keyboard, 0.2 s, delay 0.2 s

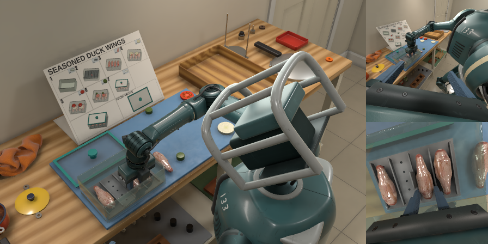R -152 1010 837, -12 98 13, 74 0 67, 35. L -87 730 409, 20 39 90, 92 24 -30, 110. Base. Camera 1921, 0 66 75, 100 0 0

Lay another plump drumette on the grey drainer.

R> x3
